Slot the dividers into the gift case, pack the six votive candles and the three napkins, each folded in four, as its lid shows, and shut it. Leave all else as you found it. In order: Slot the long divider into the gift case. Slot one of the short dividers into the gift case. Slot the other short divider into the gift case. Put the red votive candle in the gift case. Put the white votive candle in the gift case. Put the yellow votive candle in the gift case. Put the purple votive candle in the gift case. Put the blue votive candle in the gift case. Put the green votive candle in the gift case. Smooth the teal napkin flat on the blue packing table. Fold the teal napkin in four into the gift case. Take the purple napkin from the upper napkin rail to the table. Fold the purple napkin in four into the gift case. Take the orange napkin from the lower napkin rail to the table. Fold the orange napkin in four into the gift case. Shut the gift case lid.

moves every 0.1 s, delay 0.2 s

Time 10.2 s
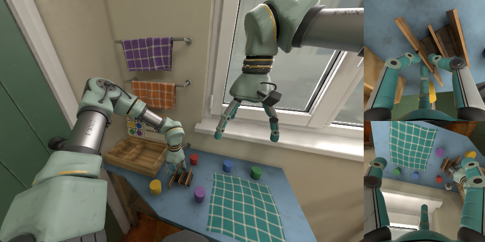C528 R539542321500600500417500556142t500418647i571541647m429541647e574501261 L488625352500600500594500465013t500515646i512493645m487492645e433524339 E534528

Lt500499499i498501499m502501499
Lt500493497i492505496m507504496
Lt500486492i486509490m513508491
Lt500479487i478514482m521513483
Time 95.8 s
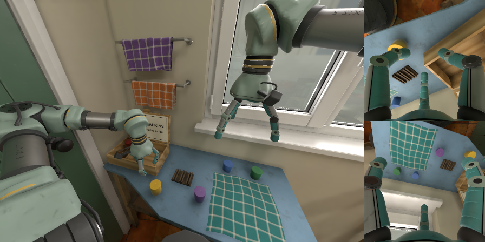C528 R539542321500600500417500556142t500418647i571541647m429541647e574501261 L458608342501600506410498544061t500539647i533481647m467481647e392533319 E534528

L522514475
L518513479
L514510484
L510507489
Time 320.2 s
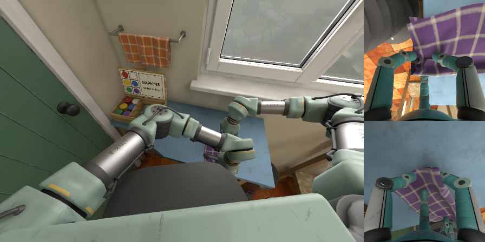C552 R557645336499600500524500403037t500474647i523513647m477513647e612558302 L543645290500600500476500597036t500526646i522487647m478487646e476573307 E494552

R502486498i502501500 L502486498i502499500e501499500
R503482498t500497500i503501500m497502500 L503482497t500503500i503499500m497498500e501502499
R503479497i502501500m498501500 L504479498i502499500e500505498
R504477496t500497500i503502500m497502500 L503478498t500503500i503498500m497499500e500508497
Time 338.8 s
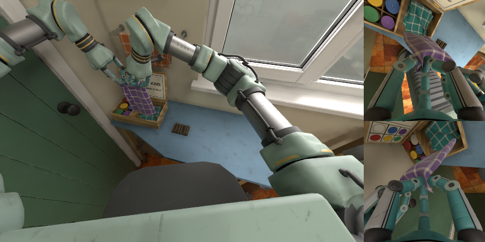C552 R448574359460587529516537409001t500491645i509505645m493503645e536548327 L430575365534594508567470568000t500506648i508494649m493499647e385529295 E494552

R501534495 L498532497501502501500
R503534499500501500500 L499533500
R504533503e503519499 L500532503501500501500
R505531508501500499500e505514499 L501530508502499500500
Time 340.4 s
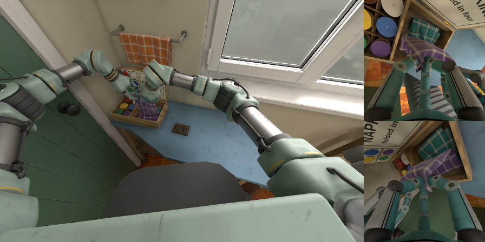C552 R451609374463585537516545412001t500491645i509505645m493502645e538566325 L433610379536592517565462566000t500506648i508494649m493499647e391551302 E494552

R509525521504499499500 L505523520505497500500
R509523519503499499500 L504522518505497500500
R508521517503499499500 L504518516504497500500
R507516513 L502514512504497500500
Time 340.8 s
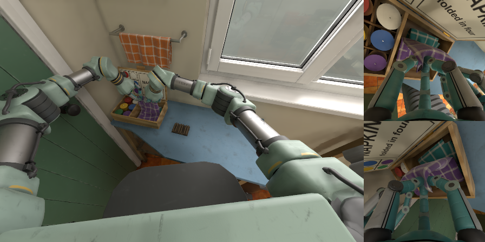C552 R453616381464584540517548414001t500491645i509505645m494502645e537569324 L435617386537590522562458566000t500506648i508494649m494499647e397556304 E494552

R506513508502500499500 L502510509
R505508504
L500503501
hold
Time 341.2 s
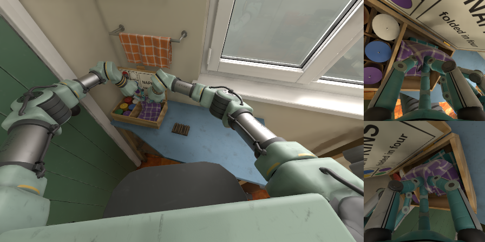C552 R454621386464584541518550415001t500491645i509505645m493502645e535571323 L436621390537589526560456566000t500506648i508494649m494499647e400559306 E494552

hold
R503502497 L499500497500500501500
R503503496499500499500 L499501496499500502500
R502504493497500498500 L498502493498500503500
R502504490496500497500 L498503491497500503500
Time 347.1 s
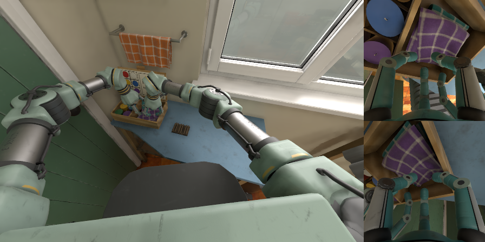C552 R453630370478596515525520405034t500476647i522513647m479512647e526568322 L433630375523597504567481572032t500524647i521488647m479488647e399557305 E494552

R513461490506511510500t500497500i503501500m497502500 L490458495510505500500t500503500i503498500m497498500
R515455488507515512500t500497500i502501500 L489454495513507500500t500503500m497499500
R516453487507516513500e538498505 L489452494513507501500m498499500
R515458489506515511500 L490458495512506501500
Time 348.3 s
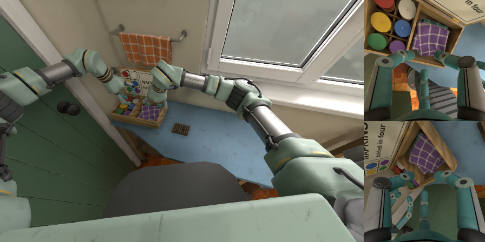C552 R461605365465587535495535407044t500470647i526515647m474515647e549563327 L426605373525594522574466558044t500530647i525485647m474485647e382545295 E494552

hold
R502498498 L502498498
L503498498
hold
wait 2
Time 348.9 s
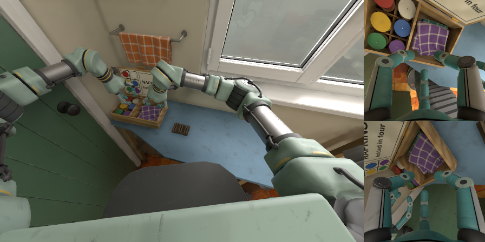C552 R461605365465587535495535407044t500470647i526515647m474515647e549563327 L426605373525594522574466558044t500530647i526485647m474485647e382545295 E494552

hold
R502493500501502500500t500499500i502501500m498501500 L501493500501501500500t500501500i502499500m499499500
R503486501502504500500t500497500i503502500m497501500 L501486502503501500500t500503500i503499500m498499500
R504474502504508500500e498474504 L501473504506502501500m498499500
R506462503505511499500t500497500i502502500m498501500e496461505 L501462506509503502500t500503500i503499500m497498500
R507449504507515498500e494444505 L501449508511504503500m498499500
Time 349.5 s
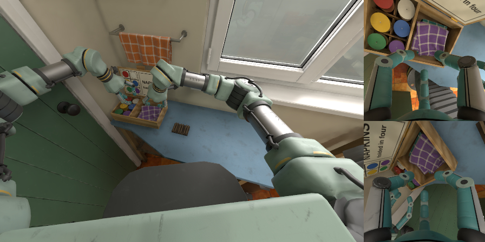C552 R461603365466587536493536407048t500468647i528516647m472516647e549561327 L426603373525594523574466557047t500532647i527484647m473484647e382543295 E494552

R509440505508518498500t500498500i502501500m498501500e491437502 L501440510513505503500t500502500i502499500m498499500
R509434505509521498500e488429498 L500435512515506503500
R510432506510522498500 L500433512515506503500
R509435507509522499500 L501436513515506504500
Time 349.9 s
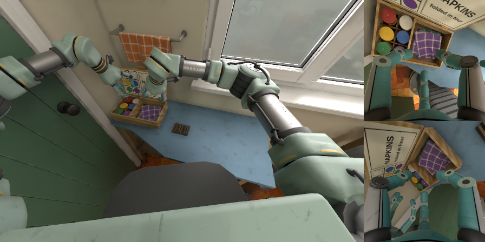C552 R463588367474584547480543412053t500465647i530517647m471517647e548542328 L426588377524591533578461550053t500535647i530483647m471483647e381536293 E494552

R509442507509522500500e483445489 L502441512514505504500
R509450508508522503500e485454489 L503450512513505504500
R508456509508522505500e487459488 L503456512511505504500
R508463509508522508500e489467489 L503462512510505504500
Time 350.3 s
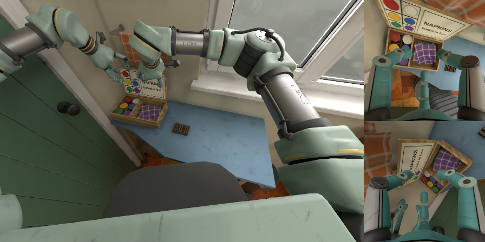C552 R466569370487579560461551424054t500465647i530518647m470517647e543524326 L426569382523586546582457538053t500535647i530483647m470483647e381529292 E494552

R507468509508522509500e487474490 L503466512510505505500
R507470509508522510500e487477490 L503468512509504505500
R507470510507522510500e486479490 L503469512509504505500
R507471509507522510500e484480490 L504470512509504505500
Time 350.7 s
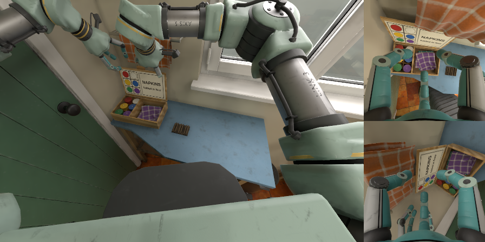C552 R468559373496574567443553438054t500465647i530518647m470517647e541516323 L426559385523582553585457530053t500535647i530483647m470483647e383525292 E494552

R507471510507522510500e483481489 L504470512509505505500
R506471509508522510500e481481488 L503470512509505505500
R506471510508522510500e480484488 L503470512509505505500
R507470511507521509500e480487489 L504469513509504504500
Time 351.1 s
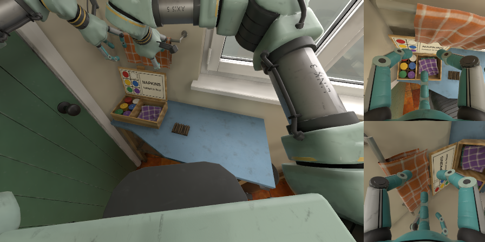C552 R470549377506568573423550460054t500465647i530518647m470517647e535507318 L427549390521577560589460521053t500535647i530483647m470483647e386521293 E494552

R507470512507520509500e479488488 L505469513509504504500
R508472513506517508500e480489489 L505471514508503504500
R507475513505514507500e482492490 L505474515506503503500
R507479513504510504500 L505478514504502502500
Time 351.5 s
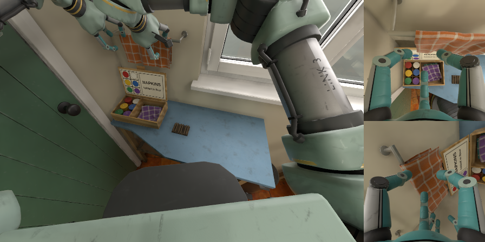C552 R472541380515564575413544480054t500465647i530518647m470517647e531503316 L428541394521573565591462514053t500535647i530483647m470483647e388519294 E494552

R506484511 L505483511
R505489507501503501500 L504490507502501501500
L503494503
hold
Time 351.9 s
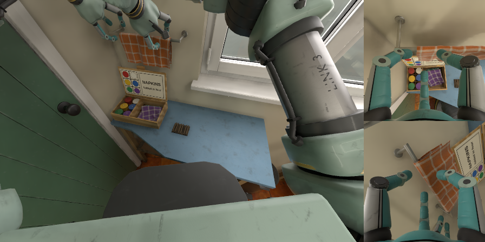C552 R474534385522562576408540494054t500465647i530518647m470517647e527500312 L429533399520570569593464509053t500535647i530483647m470483647e393515297 E494552

R501498499
hold
hold
R503501501 L503501501
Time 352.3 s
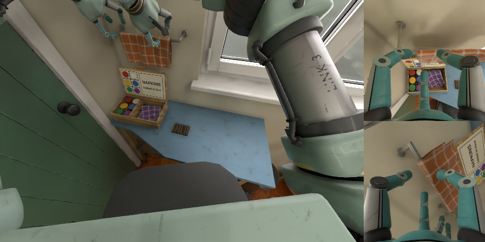C552 R474533386522562576408539495054t500465647i530518647m470517647e526500312 L429532400520569569593464509053t500535647i530483647m470483647e394515297 E494552

R505503504 L505504504
R507507509 L507508508
R509509513t500502499i499499499m502499499 L509511511t500499499i498501499m502501499
R510511515t500505499i494497499m507496498 L509513512t500495499i494503498m506504498
R510512515t500504500i497498500m504498500 L510513513t500497500i496502500m503502500
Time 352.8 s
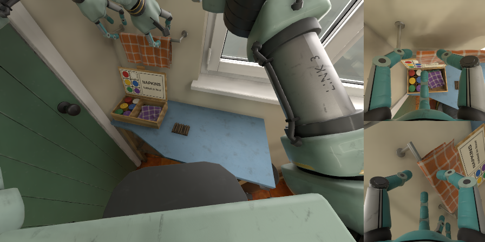C552 R475535388522562576408539495054t500465647i530517647m470517647e527502314 L430534402520569569593464509053t500535647i530483647m470483647e396517299 E494552

R508512514t500502500i497499500m503498500 L508513512t500498500i497501500m502501500
R507512513t500506499i493496498m507496498 L507513511t500495499i494504499m506503499
R506511512t500501500i500499500m501500500 L506512511t500500501i499500500m500500501
R506510512t500503499i497498499m504498499 L505512510t500497499i496502499m504502499
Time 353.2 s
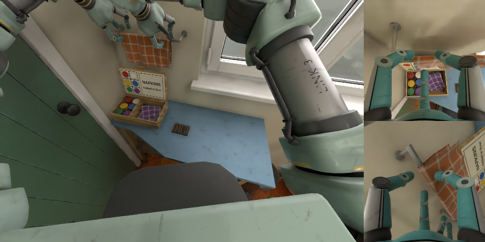C552 R478539392522562576408539495044t500469646i526515646m475514646e528505315 L432538406520569569593464509045t500531646i526485646m474485646e399519302 E494552

R505508509t500501501i500500501m501500501 L504510508t500498501i499500501m501501501
R504506507t500503501i498499501 L504506505t500496500i498501501m503502500
R503503503t500499501i501501501m499500501 Lt500497501
Rt500503499i495497499m505497499 L502500500t500498499i496502499m504502499
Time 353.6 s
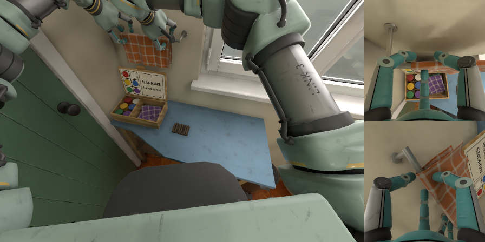C552 R479542396522562576408539495037t500473646i523513646m478512646e528508317 L433542410521569569593464509038t500528646i522487646m477487646e401521304 E494552

Rt500502500i498499500m501500500 Lt500499500i499501500m500500501
Rt500504499i497498499m503498499 Lt500497499i496502499m503502499
Rt500502501i499499501m500500501 Lt500498500i499501500m501501500
Rt500501500i498499500m502499500 Li498501499m503502499
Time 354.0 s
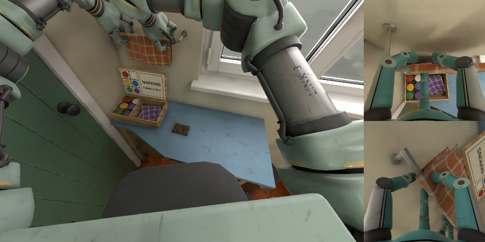C552 R479543397522562576408539495032t500475646i521512646m481511646e528509317 L434543411520569569593464509032t500525646i520488646m480488646e402521304 E494552

Rt500505499i494497498m506496498 L502499498t500496499i494503498m506503498
Rt500502499i498499499m502499499 Lt500500501i499500500m501500500
Rt500500501i500500501m498501501 Lt500497499i496502499m503502499
Rt500499501 L501499498t500501500i501500501m499500501
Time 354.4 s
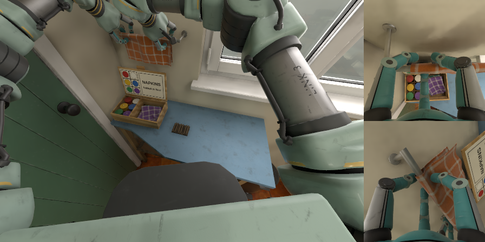C552 R479543397522562576408539495026t500478646i518511646m483510646e528509317 L434543411520569569593464509026t500522646i517490645m483490645e402521304 E494552

Rt500502500i499499501m500500501 Lt500497500i501500501m500500501
Rt500503499i497498499m504498499 Lt500499500i500501500m501500500
Rt500502500i498499500m502499500 Lt500499501i501500501m500500501
Rt500503499i496498498m504498498 Lt500499500i498501500m502501500
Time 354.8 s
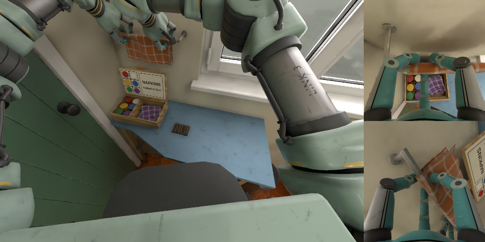C552 R479543397522562576408539495025t500480646i518510647m482510647e528509317 L434543411520569569593464509023t500520646i516491646m483491646e402521304 E494552

Rt500499500i500501500m499500500 Lt500496499i494503498m506503498
Rt500503499i496498499m504498499 Lt500499500i499500500m502501500
Rt500505498i493496497m507496497 Lt500498501i500500501
R502500498t500508497i490494495m510495495 Lt500499500i499500500m502501499
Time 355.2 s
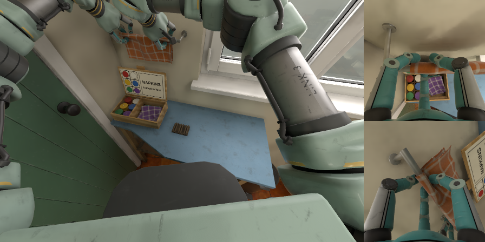C552 R479543397522562576408539495020t500481646i516509646m485509646e528509317 L434543411520569569593464509017t500518646i513492645m486492646e402522304 E494552

Ri490494495m508496496 L502499497t500495498i493504497m507504497
Rt500505498 Lt500492496i489506494m511507494
Rm505498498 Li491505496m510506495
hold
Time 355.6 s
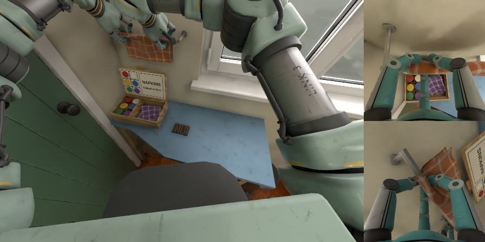C552 R479543397522562576408539495009t500486644i512507645m491505643e528509317 L434544411520569569593464509011t500515645i510494644m488493645e402522304 E494552

Rt500504499 Lt500499500i497501499m507503497
Li498500500m505503498
Ri493496496m505498498 Li497501499m506503497
Ri492495496 L501497497t500497499i496502498m508504496
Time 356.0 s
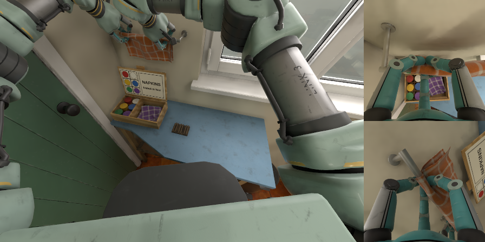C552 R479544397522562576408540495008t500487644i511507644m491504643e528509317 L434544410520569569593464509004t500511643i507497643m490494645e401522304 E494552

Rt500505498 Li495502498m509505496
Lt500497499
R501498497 L501498496t500497499m509505495
Rm506497497 Li495503497
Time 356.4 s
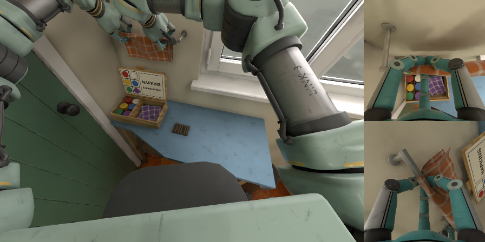C552 R479544397522562576408540495008t500487645i511507645m491504643e528509317 L434544410520569569593464509003t500510644i506497643m490495645e401522304 E494552

Lt500496499
hold
Li495502498
Lt500497499i496501498m508504496
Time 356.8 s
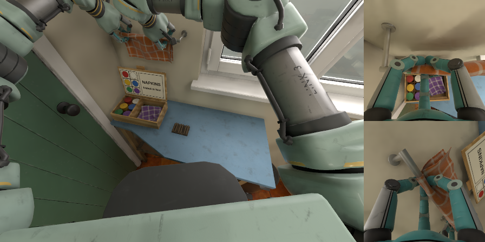C552 R479544397522562576408540495007t500487645i511507645m492504643e528509317 L434544410520569569593464509002t500510644i506497643m490495645e401522303 E494552

Lt500499500i497501499m507504497
Li499500500m505503498
Lt500500501i500499500m504502498
L501498497i500499500m504502498
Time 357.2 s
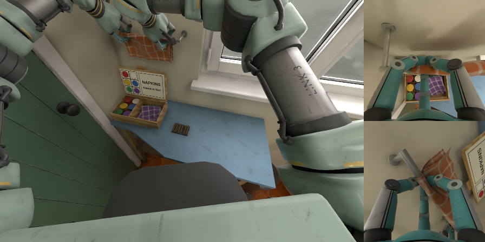C552 R479544397522562576408540495007t500487645i511507645m492504643e528509317 L434544410520569569593464509003t500510645i506497644m490495646e401522303 E494552

hold
Lt500501500i500499501m503501499
hold
Ri492495497m505498498 Li501499501m502501499
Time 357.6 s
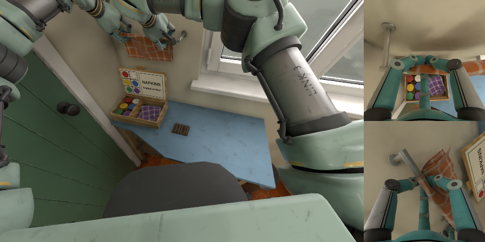C552 R479544397522562576408540495007t500487645i511507645m492504643e528509317 L434544410520569569593464509004t500511646i507497644m490495646e401522304 E494552

Rt500504498i493496497 Lt500501500i502498501m501500499
R500497496m504498498 L501497497t500504501i505496502m497498500
R500496495t500501500i497498498m501500500 L501496496t500505501i506496501m495497500
R500496494t500498501i501500500m496503502 L501495495i505497501
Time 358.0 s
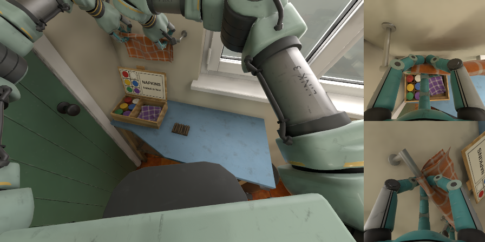C552 R479544397522562576408540495007t500487645i511506645m492504644e528509317 L434544410520569569593464509007t500512646i509495645m490494646e401522304 E494552

R500495493t500496501i504502501m494504502 L501495494
R500495493t500497501m494504502 L501495494
R500495494t500498501m496503502 L501496495
R501496495m498502501 L501496496
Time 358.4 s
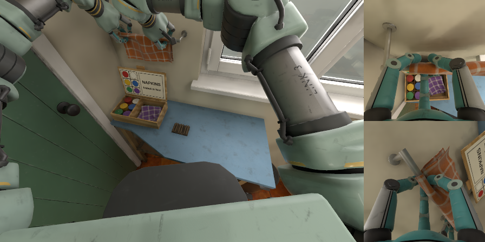C552 R479543396522562576408540495014t500484646i513508646m488506645e528508317 L433543410520569569593464509017t500517647i514492647m485492646e401521303 E494552

R501496496m500501500 L501496496m501500500
R501496495 L501495495
R501496495t500502499i499500500m501500500
R500496495 L501495495
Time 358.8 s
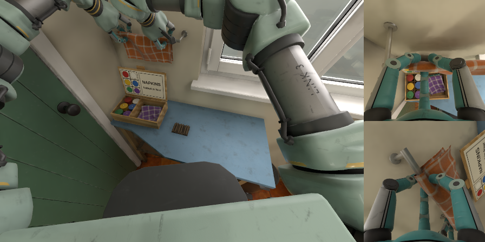C552 R479542396522562576408539495021t500481648i516509647m484509647e528508317 L433542409520569569593464509018t500517647i514492647m484491647e400521303 E494552

R500496495i498499500m501499500 L501496495m503502499
Rt500503499i497498499m503499499 L501496496t500498499i498501499
R501497496t500507497i492495496m508496496 L501496496t500494498i493503497m508505496
Rt500511496i487492493m512493494 Lt500491496i488506494m513508493
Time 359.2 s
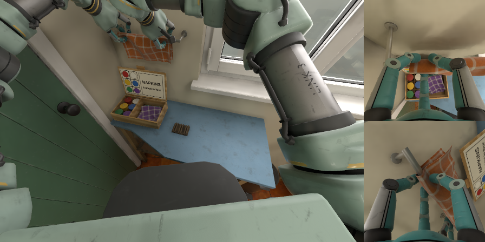C552 R478541395522562576408539495021t500482647i517510648m485508647e528507316 L433541408520569569593464509020t500517647i515492647m483490648e399520303 E494552

R501498497t500512495i484491492m513493493 L501497496t500489495i486507493m516510491
R502498497t500508496i486492493 L501497496i489505495m516509492
Rt500501499i493496497m503501499 L501498498t500496498i496500498m512507494
R502499500t500502499i494497497m503500499 L501499500t500497499i495500498m511506495
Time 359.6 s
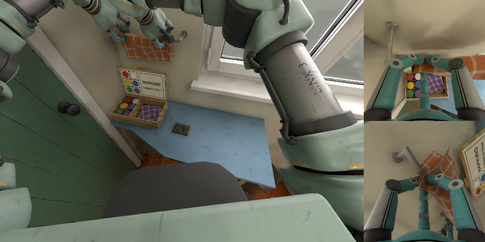C552 R478540394522561576408539494005t500490644i512507645m492502643e528506317 L433540408520569569593464509006t500510644i507499643m485492646e399520303 E494552

Ri494496497m504500499 L502499500t500496499i495501498m511506495
R502498499t500503499i493496496m505499498 Lt500496498i494502497m512506494
Rt500504498i492495495m506498497 L502499499t500495498i494502497
R502498498t500505498i490494495m507498496 L502498499500500500500
